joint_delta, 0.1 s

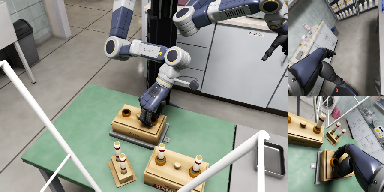R joints 14 41 -53 76 -5 -102 88, 558 -169 90, 0 0 -100, 54 -84 0, 26, tips 9 26 124, 24 65 125, 7 67 126, -10 42 56, -22 41 52. L joints -44 66 65 98 -96 -94 51, 448 316 255, 4 -2 -100, 20 -98 3, 96, tips 15 12 123, 21 -106 124, 4 -106 125, -13 -107 122, -28 -104 102. Torso joints 656. Base. Camera 1086 -282 682, -74 11 -66, 14 99 1

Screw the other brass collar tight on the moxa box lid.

R451521537447499454582499t504499500i500502500m499501500r501500501l500499500 L500500500501500500499500 B500500500
